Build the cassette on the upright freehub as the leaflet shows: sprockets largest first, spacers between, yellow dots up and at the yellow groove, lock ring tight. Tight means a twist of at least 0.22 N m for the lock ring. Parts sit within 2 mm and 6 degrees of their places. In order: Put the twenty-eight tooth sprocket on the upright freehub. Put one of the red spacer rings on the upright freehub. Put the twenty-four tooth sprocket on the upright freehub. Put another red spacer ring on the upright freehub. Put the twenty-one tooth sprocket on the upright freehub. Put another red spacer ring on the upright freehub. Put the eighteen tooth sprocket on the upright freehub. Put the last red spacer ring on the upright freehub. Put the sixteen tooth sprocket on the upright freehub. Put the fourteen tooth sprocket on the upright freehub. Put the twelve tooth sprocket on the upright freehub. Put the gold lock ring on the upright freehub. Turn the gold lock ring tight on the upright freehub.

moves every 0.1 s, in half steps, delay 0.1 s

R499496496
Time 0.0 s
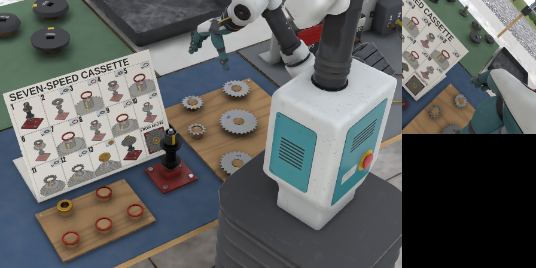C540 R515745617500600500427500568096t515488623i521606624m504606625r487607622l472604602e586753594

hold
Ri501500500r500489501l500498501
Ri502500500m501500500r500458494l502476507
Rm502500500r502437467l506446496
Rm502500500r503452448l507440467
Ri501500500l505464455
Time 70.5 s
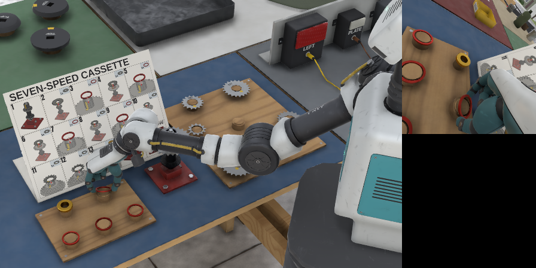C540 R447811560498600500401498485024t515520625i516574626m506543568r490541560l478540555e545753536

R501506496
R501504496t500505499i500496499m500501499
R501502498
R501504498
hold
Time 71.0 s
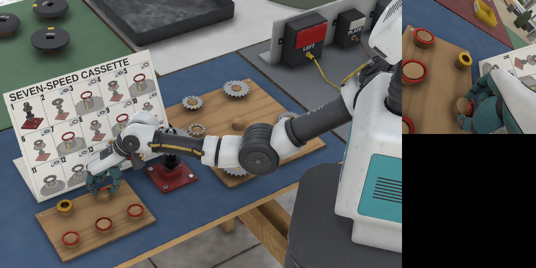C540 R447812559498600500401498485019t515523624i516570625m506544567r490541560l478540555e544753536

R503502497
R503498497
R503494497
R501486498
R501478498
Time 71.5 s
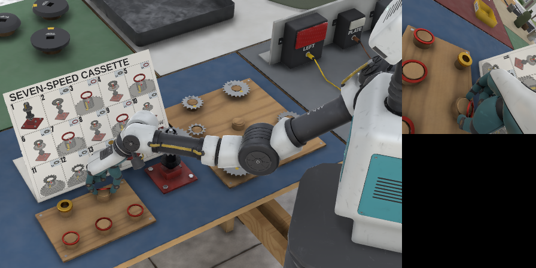C540 R447812559498600500401498485018t515524624i516569625m506544567r490541560l478540555e544753535

Ri500498500
R504490499t500497501i499503501m500500503r500500502l500500502
hold
Rr500500502
R501496498m500500502r500500502l500500502
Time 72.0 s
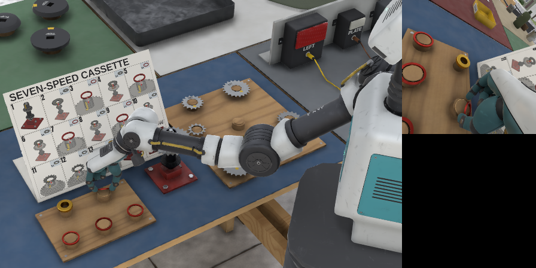C540 R447810559498600500401498485018t515525624i515570625m506544569r490541562l478540556e545753535

Rt500488500i500511500m500500502r500500502
Rt500487500i500512500m500500502r500500502
Rm500500502r500500502l501500501
Rm500500503
hold
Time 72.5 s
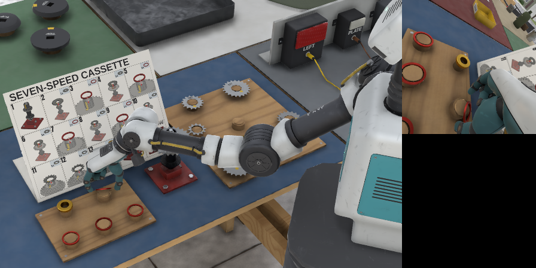C540 R447810559498600500401498485037t515511625i515583625m506544573r490541565l479540559e545753535

Rl500499501
R501498502r500499501
R499502513500496500500
R497506519
R499512519499494502500
R499514513
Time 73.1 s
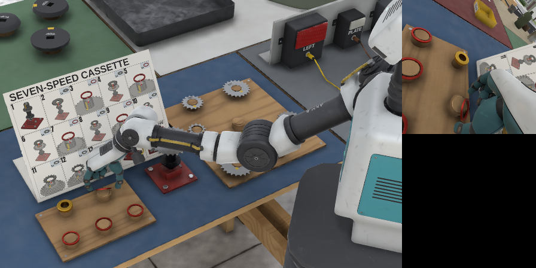C540 R447811562499600500401499483038t515511624i515583625m506544574r490540566l478539559e544752537

R502514508
R500506500
hold
hold
hold
R501498498
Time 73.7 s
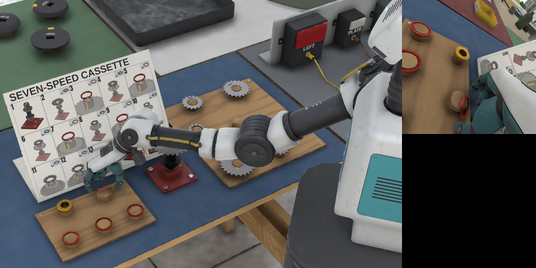C540 R447814563497600500402497482038t515511624i515583625m506544574r490540566l478539559e543750540

R501500496
hold
hold
hold
Rt500512500i500488500
hold
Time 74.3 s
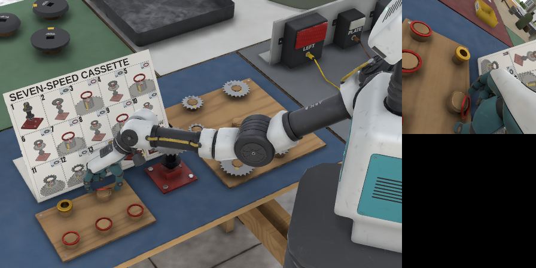C540 R446815563497600500402497482037t515511625i515582625m506544574r490540566l478539559e542750539

Rt500506500i500494500
Rt500503499i500496499m500500499r500500499l500500499
R501494498t500503499m500500497r500500497l501500497
R501492498t501505499i501495499
R501488498m500500497r500500497l501500497
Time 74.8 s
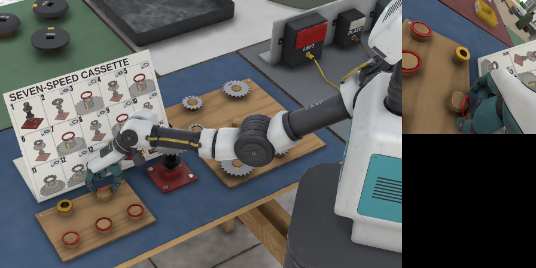C540 R446814563497600500402497482025t515519624i515573625m506544572r490540564l479539558e542750539

R503484497m500500497r500500497l500501498
R502478499t500505500m500500497r500501498
R502474499r500501498l500501499
R501474498
R504476493
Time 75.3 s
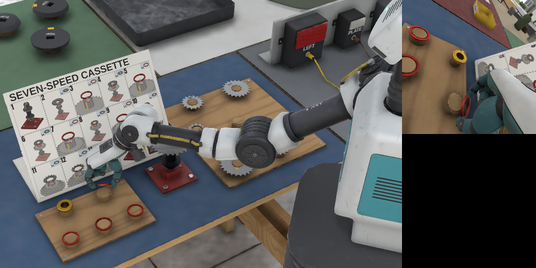C540 R446810563497600500402497482024t515519625i515573625m506544568r491541561l479540555e543751539

R503482487
R503492482
R504498484
hold
hold
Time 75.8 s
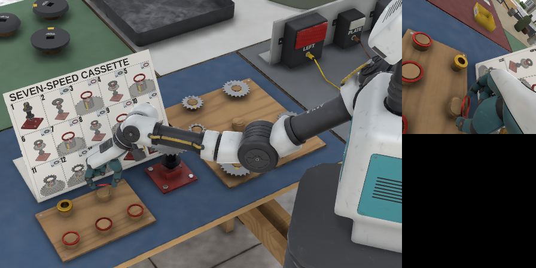C540 R447808561497600500402497482024t515520625i515573625m506544568r491541560l479540555e544752537

hold
R501502498
R501504496
R500506494
R500502494
R502502493
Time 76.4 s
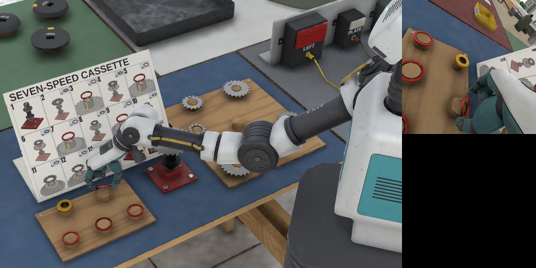C540 R447810560498600500402498482024t515520625i515573625m506544568r491541560l479540555e544752537

R504502493
R502502493
R503502495
R503502495
R503502495
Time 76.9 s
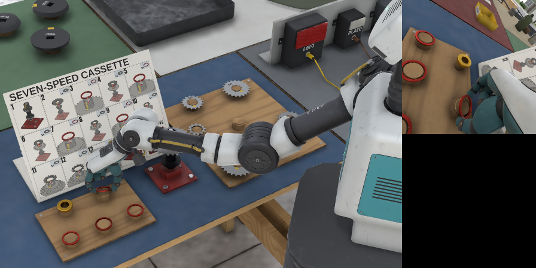C540 R447811560497600500402497482024t515520625i515573625m506544568r491541560l479540555e544753537

hold
R501498498
hold
hold
R501498498
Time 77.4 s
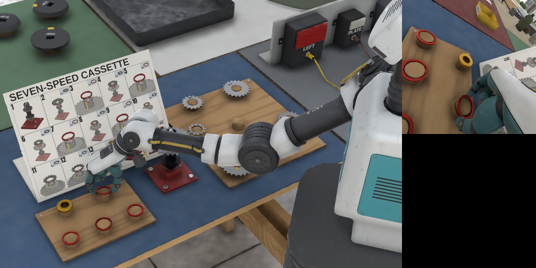C540 R447812559498600500402498482024t515520625i515573625m506544568r491541560l479540555e544753536

R501500498
R503502495
R503502495
hold
hold
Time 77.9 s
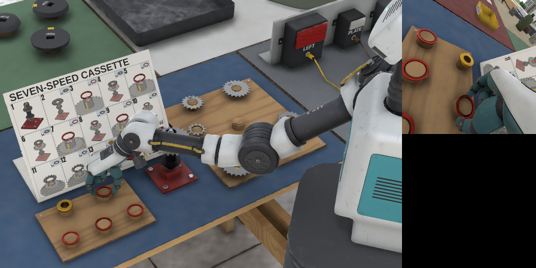C540 R447813559497600500402497482024t515520625i515573625m506544568r491541560l479540555e545753536

R501496498
hold
hold
Rt501502500i500498500
Rt500501500i500500501
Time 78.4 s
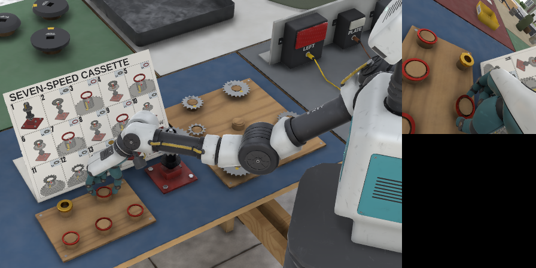C540 R447813559498600500402497482024t515520625i515573625m506544568r491541560l479540555e545753536

Rt500498500i500502500
Rt500496500i500504500
Rt500493500i500506500m500500502r500500501l500500501
Rt500495500i500504500m500500504r500500502l500499502
Rm500500504r500499503l500499504
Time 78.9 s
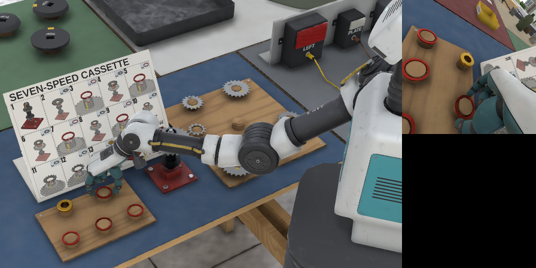C540 R447813559498600500402497482031t515515625i515578626m506544568r491541561l479540555e545753536

Rm500500503r500499503l500499503
R501490498m500500502
R501478498r500500502l500500501
R501470498t500501500m500500501
R501470498
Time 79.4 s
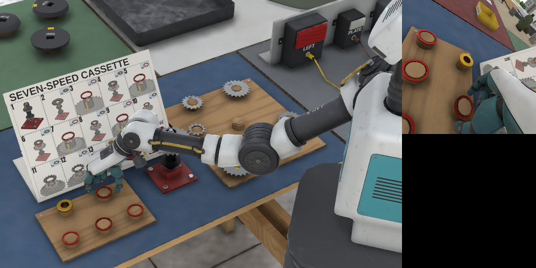C540 R447811559497600500402497482034t515513625i515580626m506544573r491540565l478539559e545753536

R501480498
R501488498
hold
hold
hold
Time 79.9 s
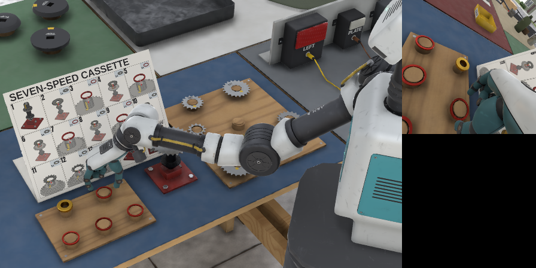C540 R447808559498600500402497482034t515513625i515580626m506544574r491540565l478539559e545753536

Rt500499500i500502500m500500501
Rt500494501i501508501m499500512
Rt500485500i504516501m499509532
Rt500479499i505521499m499538546
Rt500481497i504513498m501559535
Rt500489498i505509498m501550516
Rm501524501
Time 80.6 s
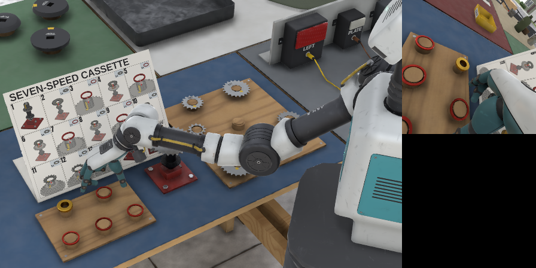C540 R447808559498600500402497482084t515492624i520602625m505580624r491540565l478539559e545753536

Rm501509499
hold
R502498499500502500500t500511501i500488501m500488500
R503502497499506498500t500517501m500487500
R503506497499508498500t500515501i500488500m500488500
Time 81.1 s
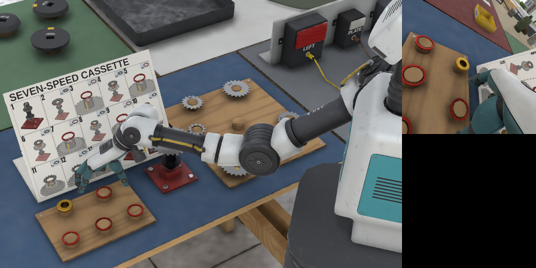C540 R447808559497600499402497482096t515491624i524602625m507603625r491540565l478539559e545753536

R503506495500510500500t500513500i500489500m500488500
R501506498502512499500t500507500i500489500m500489500
R501504498502514499500t500505500i500495500m500495500
R501504498502510499500i500501500
R501506498500506500500t500508500i500498500m500498500r499501499
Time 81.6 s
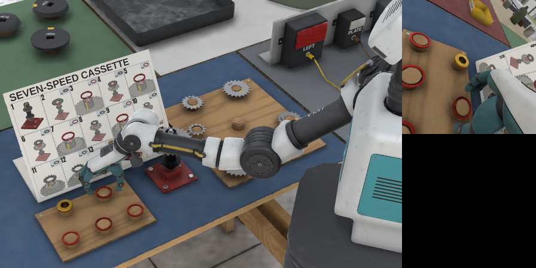C540 R447810559499600500400499491059t515510624i524583625m506583625r491540565l478539559e545754534

R501506498t500502500i500498500m500498500r499501501
R501506498t500505500i500495500m500496500r500501499l501500499
R501506498t500497500i500499500m499500500r500500501l501500501
R501506498i500501500m500501500
hold
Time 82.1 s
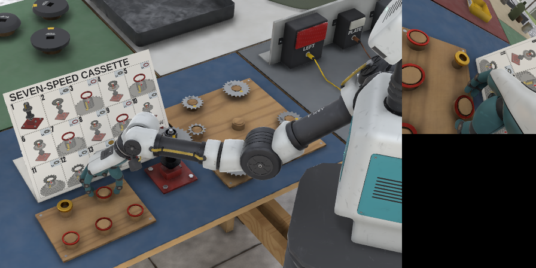C540 R448812559499600500400499494051t515515624i524581626m506581625r490541565l479539559e546754534

Rt500498500i500501500
hold
hold
Rt500512500i500488500m500488500
Rt500504500i500498500m500498500l500500499
Rt500506499i500498499m500498499r500500497l500500497
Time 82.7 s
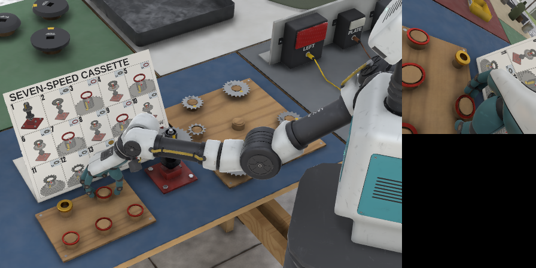C540 R447813559499600500400499494044t515517625i524576626m506576625r490540566l479539560e545754534

Rt500504500i500495500m500495500r500499500l500499500
Rt500503500i500495500m500495500r500500501l500500501
Rt500503500i500495500m500496500
Ri500499500m500500499
Rt500505499m500499499r500500497l500500498
Rm500499500
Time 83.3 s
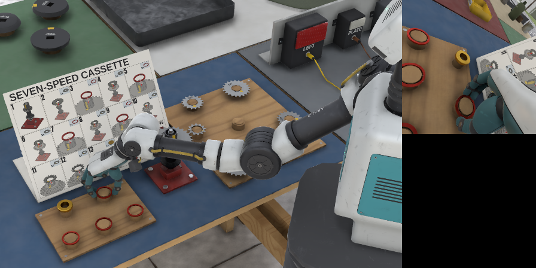C540 R447813559499600500400499494039t515520624i524573626m506573625r490540566l479539560e545754534

R501492498t500505499i499497499m500497500r500500497l501500497
R501484498r500500497
R501476498l501501498
R501478498r500501498l500501498
hold
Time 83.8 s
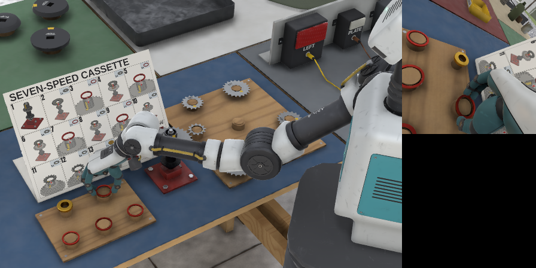C540 R447811559499600500400499494038t515521624i523573625m506573625r490540561l479540556e546754534

hold
hold
R502480499
R504460499
R512436497
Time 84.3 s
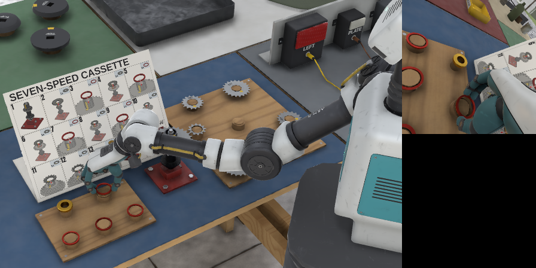C540 R447809559499600500400499494038t515521624i523573625m506573625r490541560l479540555e546754533

R521422494
R534408495498500501500
R549408497496500499500
R566414505496500499500
R578426513496500499500
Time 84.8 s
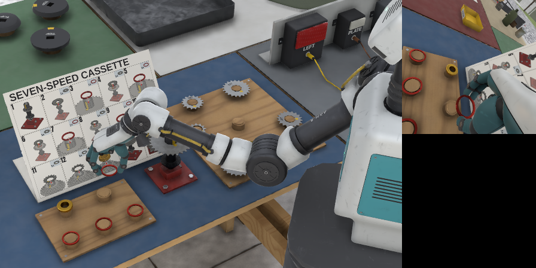C540 R454790558498600499400498494038t515521624i523573625m506573625r490541560l479540555e550758532

R585440528496500499500
R589452544495500497500
R586466557
R583476566495498497500
R575488568
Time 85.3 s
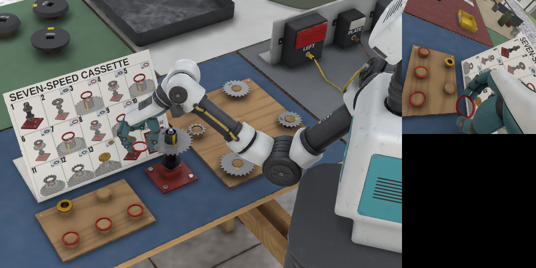C540 R474777566498600495400498495038t515521624i523573625m506573625r490541560l479540555e561766541

R568496566496500499500
R555504557
R541510545
R526514528
R514514515
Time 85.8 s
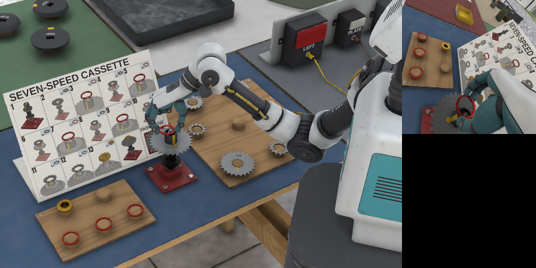C540 R489777582499600493400498494038t515521624i523573625m506573625r490541560l479540555e579766563

R505508505
hold
hold
hold
R501498496502500501500
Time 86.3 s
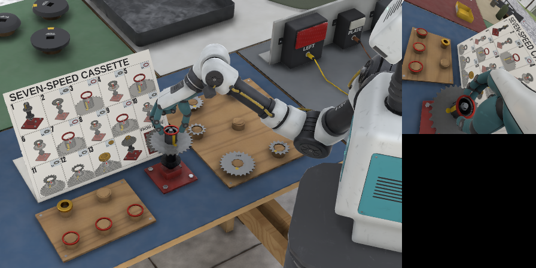C540 R491779584499600493400498494038t515521624i523573625m506573625r490541560l479540555e582766565

R501500496504500501500
hold
hold
hold
R499498498
R499500498
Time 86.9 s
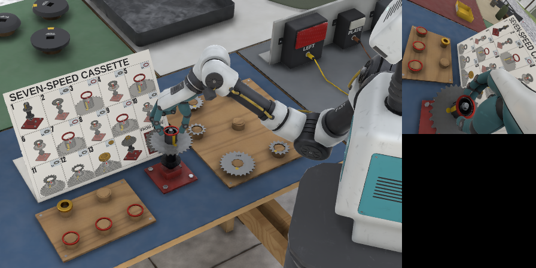C540 R491780584498600494400498494038t515521624i523573625m506573625r490541560l479540555e582766564

R499500498502500501500
R501500498
R501500496
hold
R500498494502500499500
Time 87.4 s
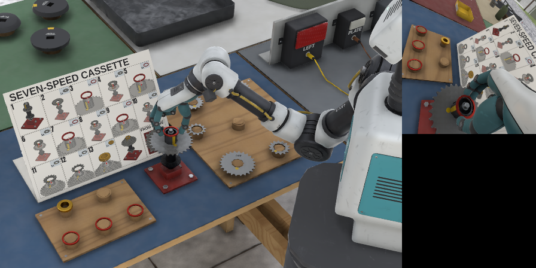C540 R491780584498600495400498494038t515521624i523573625m506573625r490541560l479540555e582767563

R501500496504500501500t501505499i500498500r500501499
R501500496508500500500
R501500496510500499500
R501498496508500500500
hold
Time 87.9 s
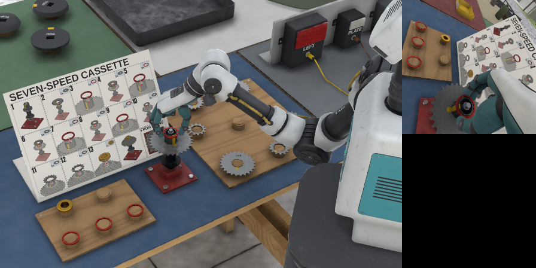C540 R491781584498600501400498494038t515521624i524574625m506573625r490542560l479540555e582768561

hold
hold
R501504498
R501510498498500501500
R501516498
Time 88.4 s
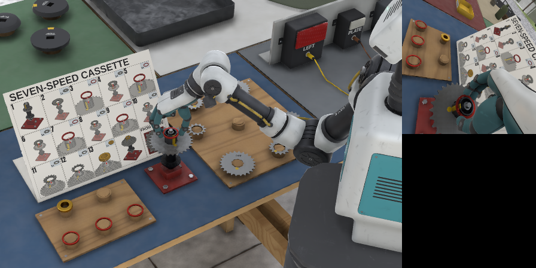C540 R491782584498600501400498494038t515521624i524574625m506573625r490542560l479540555e582768560

R500514500
R499512498
R501506498
R501502498
hold
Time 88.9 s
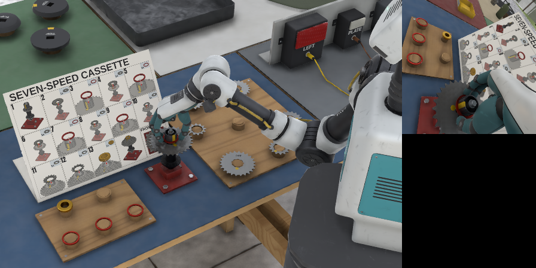C540 R491786584498600501400498494038t515521624i524574625m506573625r490542560l479540555e583769559

hold
Rt500502500i500499500m500499500
Rt500501500i500499500m500499500
Rt500498500i500502500m500502500
Rt500496500i500504500m500504500
Ri500504500
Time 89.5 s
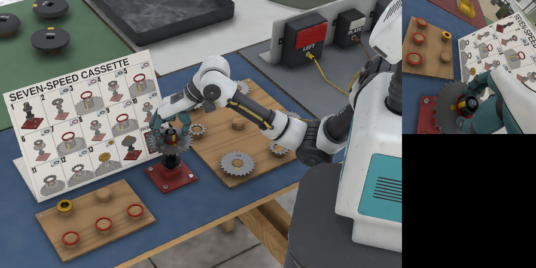C540 R491786584498600501400498494040t515520624i524574626m506574625r490542560l479540555e583769559

Rm500503500r500499502l500500501
Rr500498503l500499502
Rt500499500r500499504l500499504
R501488498r500500504l501499503
R501472498r500500502
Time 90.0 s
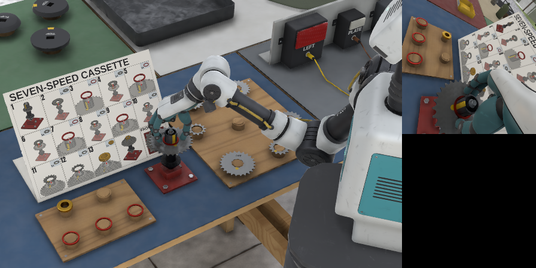C540 R491786584498600501400498494047t515516624i524578626m506578625r490540563l478539557e583769559

R501456498r500500502l500500501
R499444496l500500501
R499448496
R501458498
R501474498
